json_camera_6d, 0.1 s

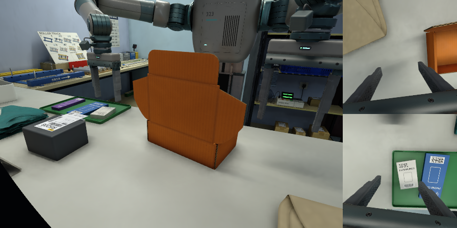R -256 -72 772, -1 93 36, -87 -19 45, 100. L 259 11 432, -2 93 37, -80 -24 55, 96. Base. Camera 311, 2 -93 -37
{"right": {"position": [-0.256, -0.072, 0.772], "rotation": [-0.492, 0.309, -0.814, -0.871, -0.188, 0.454], "gripper": 0.100}, "left": {"position": [0.259, 0.011, 0.432], "rotation": [-0.595, 0.286, -0.751, -0.803, -0.239, 0.546], "gripper": 0.096}, "base": [0.000, 0.000, 0.000]}

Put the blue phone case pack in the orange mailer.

{"right": {"position": [-0.333, -0.074, 0.812], "rotation": [-0.477, 0.312, -0.822, -0.879, -0.195, 0.436], "gripper": 0.100}, "left": {"position": [0.259, 0.011, 0.432], "rotation": [-0.595, 0.286, -0.751, -0.804, -0.238, 0.545], "gripper": 0.096}, "base": [0.000, 0.000, 0.000]}
